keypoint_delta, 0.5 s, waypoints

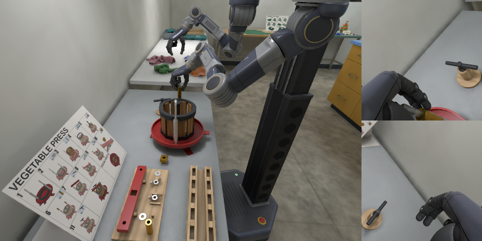R -21 304 1197, 0 100 0, -95 0 -31, 46, tips 15 16 124, 24 77 125, 7 77 125, -10 40 66, -22 39 60. L 0 421 948, -4 100 -1, 95 3 -32, 16, tips 14 -29 124, 24 -59 125, 7 -62 125, -10 -43 56, -22 -42 51. Base. Camera 666, 1 55 83, 100 -1 0

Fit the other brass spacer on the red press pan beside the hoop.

R500500500t500499500i500500500m500500500r500500500l500500500 L499450500513501496489500504t501504500i500490500m500494500r500502506l500502506
